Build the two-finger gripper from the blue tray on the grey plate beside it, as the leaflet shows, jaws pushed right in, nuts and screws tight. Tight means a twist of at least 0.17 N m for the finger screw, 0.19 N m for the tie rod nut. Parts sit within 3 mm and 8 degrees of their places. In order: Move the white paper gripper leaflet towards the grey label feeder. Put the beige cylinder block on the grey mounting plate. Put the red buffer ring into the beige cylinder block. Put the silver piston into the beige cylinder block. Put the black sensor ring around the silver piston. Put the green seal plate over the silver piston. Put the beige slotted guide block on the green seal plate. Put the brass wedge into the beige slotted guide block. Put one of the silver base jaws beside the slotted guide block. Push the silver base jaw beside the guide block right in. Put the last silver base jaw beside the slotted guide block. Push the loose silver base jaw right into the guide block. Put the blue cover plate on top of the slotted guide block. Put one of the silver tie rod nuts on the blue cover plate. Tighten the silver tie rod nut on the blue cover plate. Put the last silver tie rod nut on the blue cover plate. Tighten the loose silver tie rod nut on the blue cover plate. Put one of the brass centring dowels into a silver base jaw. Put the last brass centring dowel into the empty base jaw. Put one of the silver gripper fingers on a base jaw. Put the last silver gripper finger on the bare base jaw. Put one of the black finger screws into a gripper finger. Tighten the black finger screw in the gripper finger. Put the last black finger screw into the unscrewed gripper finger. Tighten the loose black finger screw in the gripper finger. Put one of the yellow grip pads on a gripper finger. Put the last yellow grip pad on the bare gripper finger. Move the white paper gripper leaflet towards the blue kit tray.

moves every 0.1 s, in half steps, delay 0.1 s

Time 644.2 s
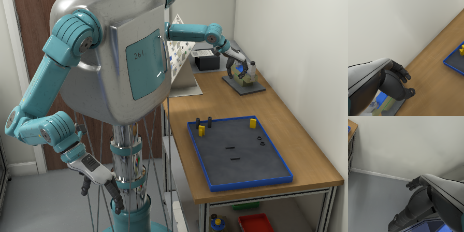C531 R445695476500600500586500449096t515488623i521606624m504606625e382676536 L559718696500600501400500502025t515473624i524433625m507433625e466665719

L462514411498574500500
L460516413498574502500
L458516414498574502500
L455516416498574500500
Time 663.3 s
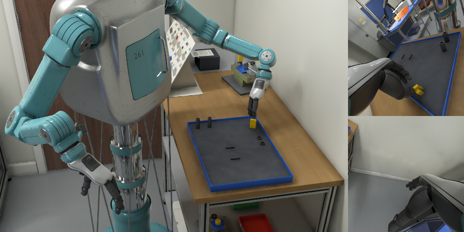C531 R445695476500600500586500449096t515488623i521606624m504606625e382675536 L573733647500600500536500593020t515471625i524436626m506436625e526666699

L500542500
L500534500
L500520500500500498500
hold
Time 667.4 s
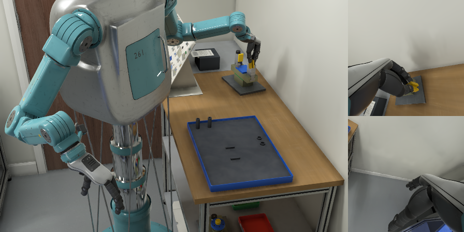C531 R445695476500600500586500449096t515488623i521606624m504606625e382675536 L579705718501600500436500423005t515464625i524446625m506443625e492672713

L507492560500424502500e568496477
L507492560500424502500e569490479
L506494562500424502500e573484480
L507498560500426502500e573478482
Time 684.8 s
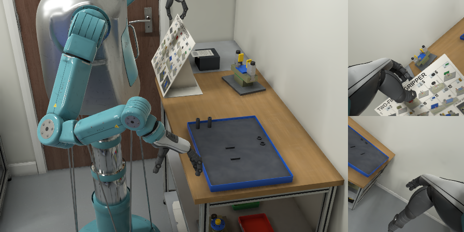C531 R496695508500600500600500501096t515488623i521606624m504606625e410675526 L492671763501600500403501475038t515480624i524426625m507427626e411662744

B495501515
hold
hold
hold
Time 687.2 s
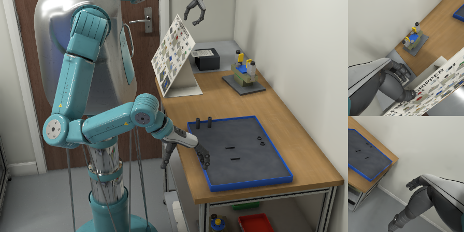C531 R499695513500600500600500507096t515488623i521606624m504606625e413675526 L512681779450586490415449484036t516479624i524428625m507428626e451638755

hold
L501500499
hold
hold
L494514497t500499500i500501500m500502500
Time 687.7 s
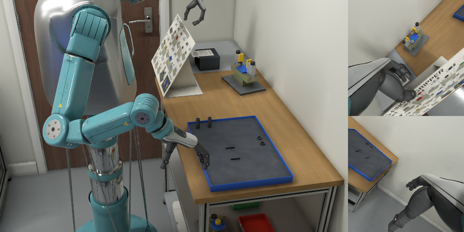C531 R499695512500600500600500507096t515488623i521606624m504606625e413675526 L513681779450586490415449484036t516479624i524428625m507428626e451639755

L486528497t500496500
L480534497t501485497i499507499m500508498
L477536497t500498500i500501500m500502500
L479538496t500489497i500507499m500506498
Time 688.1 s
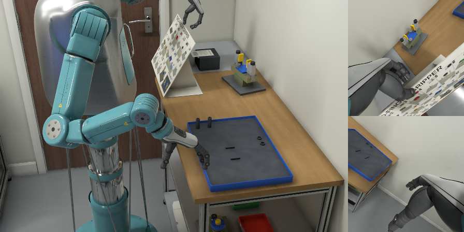C531 R499695513500600500600500507096t515488623i521606624m504606625e413675526 L509688778450586491415449484022t516470623i523432625m507433625e446641756

L479536496t499506501i501499500m500497500
L480532497
L484526498i500497501
L492516500m500499501
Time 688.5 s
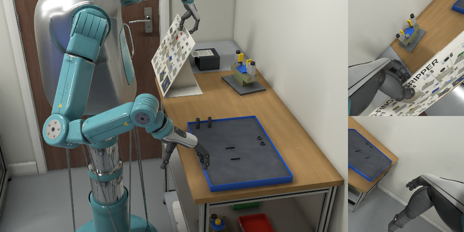C531 R499695512500600500600500507096t515488623i521606624m504606625e413675526 L505694778450586491415449484028t515474624i524431625m507431624e442643756

hold
hold
hold
Lt500495500i500506500m500505500
hold
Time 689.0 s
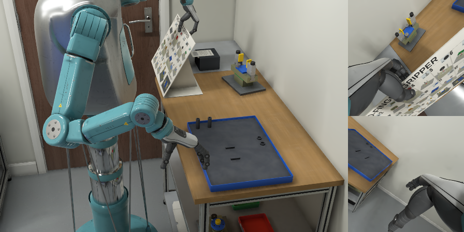C531 R499695512500600500600500507096t515488623i521606624m504606625e413675526 L505695778450586491415449484028t515475624i524432626m507432625e441643756

L500500500501500501500i500506500m500505500
Lt500496500i500506500m500505500
Li500506500m500505500
Lt500497500i500506500m500505500
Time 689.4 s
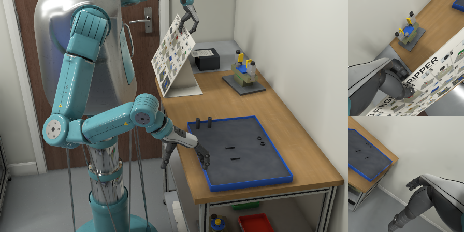C531 R500695512500600500600500507096t515488623i521606624m504606625e413675526 L505695778450586491415449484015t515469624i524440626m507439625e441643756

Lt500496500i500506500m500505500
Lt500496500i500507500m500505500
Lt500496500i500506499m500506500
Lt500496500i500504499m500506500
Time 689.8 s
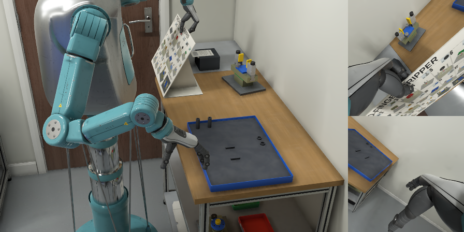C531 R500695512500600500600500507096t515488623i521606624m504606625e413675526 L505695778450586491415449484004t515465624i524448626m507445626e441643756

Lt500496500
L499500499t500499500m500501500
Lt501487495i498508497m499506496
Lt503473488i496515494m498513492
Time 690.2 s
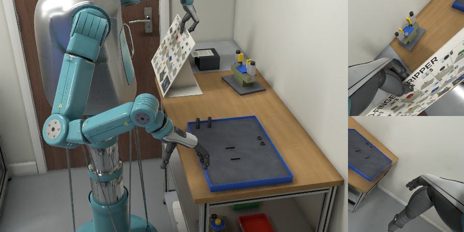C531 R500695513500600500600500507096t515488623i521606624m504606625e413675526 L505695778450586491415449484000t515463624i524449626m507448626e441643756

Lt505465481i494519491m498517489
hold
Lt505465481i492518491m499517490
Li493519490
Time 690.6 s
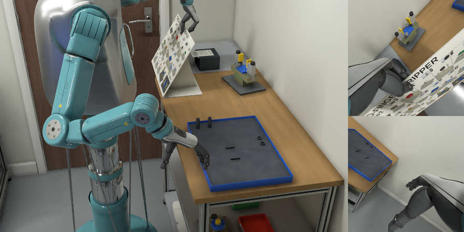C531 R499695512500600500600500507096t515488623i521606624m504606625e413675526 L504695777450586491415449484000t515461624i524450625m506449625e441643756

hold
hold
L487492498500500494500
L473484496502500487500
L465480495503498486500e428460526
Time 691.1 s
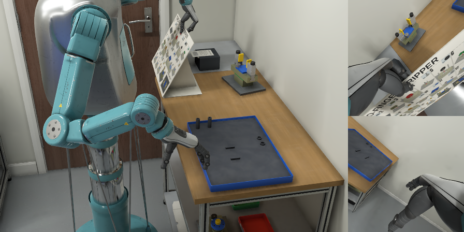C531 R500695513500600500600500507096t515488623i521606624m504606625e413675526 L503695777452588491414452484000t515461624i525450625m507449625e439643757

L463480494503500486500e430452523
L468482493502500487500e436464515
L470482490500500486500e442494504
L468482490500500486500e442522492
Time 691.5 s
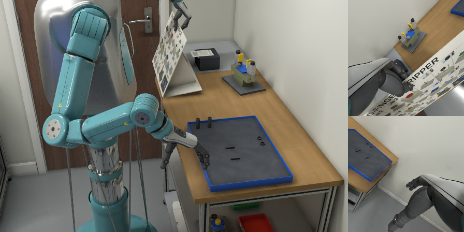C531 R500696513500600500600500507096t515488623i521606624m504606625e413675526 L496691776464593493409463483000t515461624i525450625m507449625e421635761

L463482494502500487500
L469474497503500489500
L479468493501500493500
L493474473
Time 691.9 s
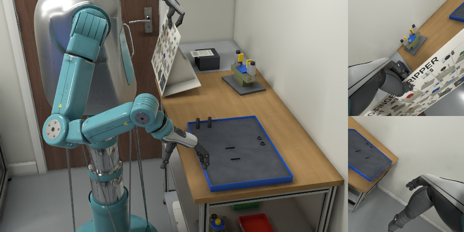C531 R499695513500600500600500507096t515488623i521606624m504606625e413675526 L490686774472596495406471482000t515461624i525450625m507449625e411642758

L505486451500500500500
L511494434
L511496428
L511498425
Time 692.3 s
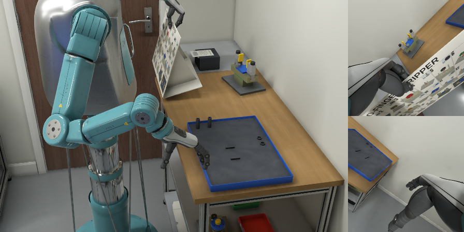C531 R500695513500600500600500507096t515488623i521606624m504606625e413675526 L491684764472596495406472482000t515461624i525450625m507450625e411643758

L512498427
L512500427
L512498427e518480510
L512498427
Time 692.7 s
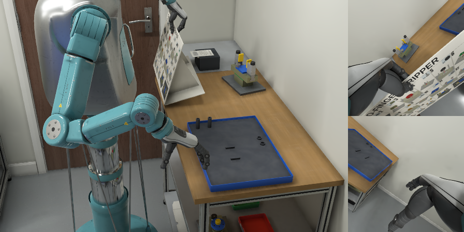C531 R500695513500600500600500507096t515488623i521606624m504606625e413675526 L494684746472596495406472482000t515461624i525450625m507450625e414641759

L512498427
L518498429
L525498434
L529498444500496500500
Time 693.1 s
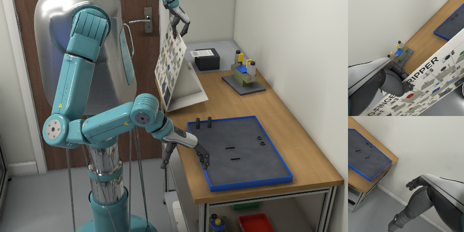C531 R499695513500600500600500507096t515488623i521606624m504606625e413675526 L497684731472596495406471482000t515461624i525450625m507449625e422633762

L534498452499494499500
L537500455497494500500
L537500455
L533504462500498500500
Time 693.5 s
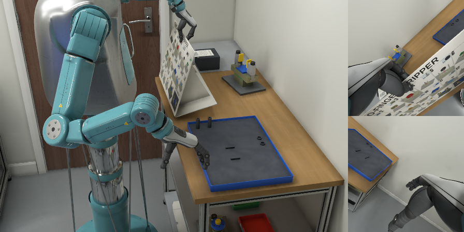C531 R499695513500600500600500507096t515488623i521606624m504606625e413675526 L505684721472596493407471479000t515461624i525450625m507449625e434645757

L523516475500498500500
L518522490500498503500
L523522503499500507500
L530518507497500511500
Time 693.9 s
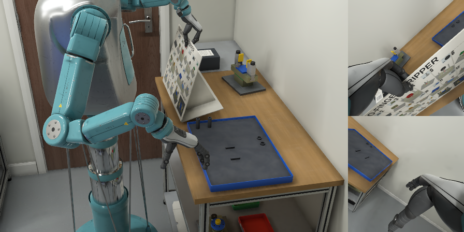C531 R499695513500600500600500507096t515488623i521606624m504606625e413675526 L510689719470595493408469478000t515461624i525450625m507450625e440650753

L535514507497500514500
L534512506497500514500
L532514507497500514500
L530514507496500513500
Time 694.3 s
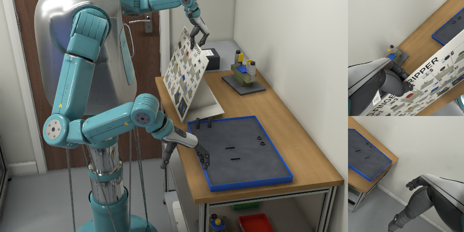C531 R500695512500600500600500507096t515488623i521606624m504606625e413675526 L516692720460591491411459479000t515461624i525450625m507450625e449653748

L530516507496500513500
L528514506497500511500
L525514506498500510500i493520490m498516490
L518510504499500507500
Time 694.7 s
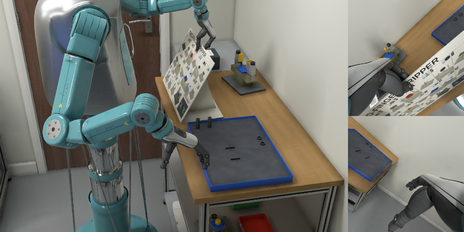C531 R500695513500600500600500507096t515488623i521606624m504606625e413675526 L522695721452587488415451480000t515461624i524450625m506449625e456654744

L508504503
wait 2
L500500500t503481493i497510496m500508496
Lt501500500i500501500m500501500
Lt500501500i500499500m500499500
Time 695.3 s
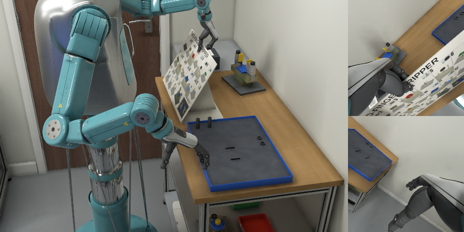C531 R499695512500600500600500507096t515488623i521606624m504606625e413675526 L523695722451586488416449480000t515462624i524450626m506449625e458654743

L500502500501500501500t500501499i500498500m500498499
Lt500501499m500498499
Lt500501499i501494501m499497500
Lt500507500i501486500m499490501
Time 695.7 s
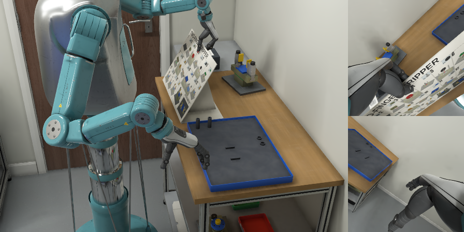C531 R500695512500600500600500507096t515488623i521606624m504606625e413675526 L523696722450586488416449480002t515466624i523450626m506447625e458654743

Lt500514500i501478497m500485500
Lt500516500i500479498m501482500
Lt500516500i500481499m501482500
Lt500509500i499490501
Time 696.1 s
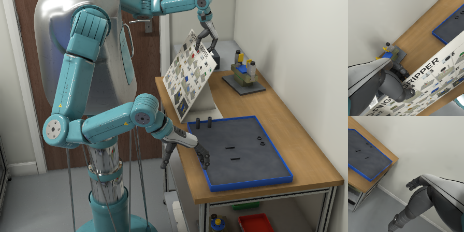C531 R499695512500600500600500507096t515488623i521606624m504606625e413675526 L523696722450586488416449480036t515480624i524428624m506429625e458654743

Lt500504501m500494500
Li500499501
hold
hold
hold
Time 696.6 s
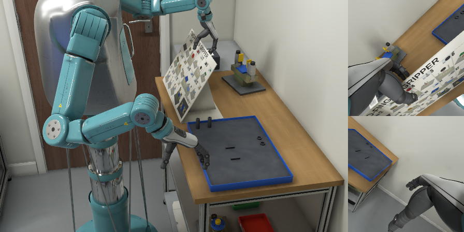C531 R499695512500600500600500507096t515488623i521606624m504606625e413675526 L523696722450586488416449480051t515486625i524421626m506421625e458654743

L504490501
L514474503
L524460504
L528450506
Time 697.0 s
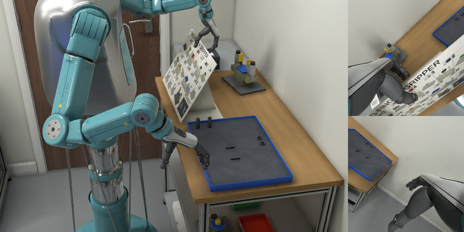C531 R499695513500600500600500507096t515488623i521606624m504606625e413675526 L526691722450586488416449480051t515486625i524421626m506421625e461652742

L518442504500500494500
L500434500503500486500
L479430496507500476500e470476535
L463434491507500470500e447468552
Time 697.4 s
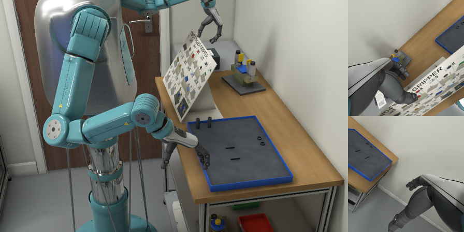C531 R500695512500600500600500507096t515488623i521606624m504606625e413675526 L527678723459591491412458478051t515486625i524421626m506421625e461648745

L459444490506500472500
L466460491503500480500
L482476496502500487500
L493490499
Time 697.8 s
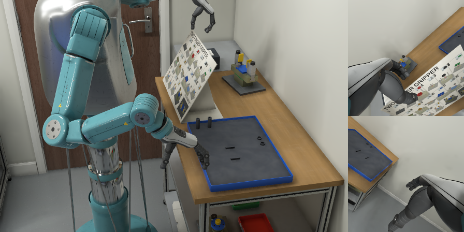C531 R499695513500600500600500507096t515488623i521606624m504606625e413675526 L521669721474596494406473477051t515486625i524421626m506421625e453644752

hold
hold
hold
hold
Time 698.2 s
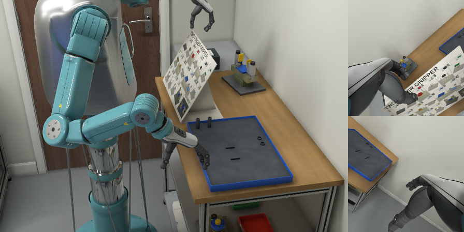C531 R499695513500600500600500507096t515488623i521606624m504606625e413675526 L520668721475597494406474477051t515486625i524421626m506421625e451643753

hold
hold
hold
hold
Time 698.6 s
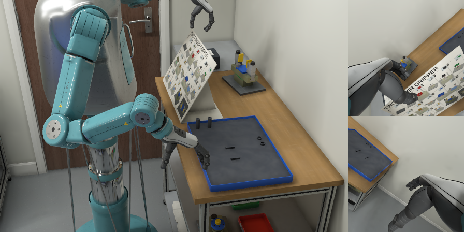C531 R499695512500600500600500507096t515488623i521606624m504606625e413675526 L520668721475597494406474477051t515486625i524421626m506421625e451643753

done
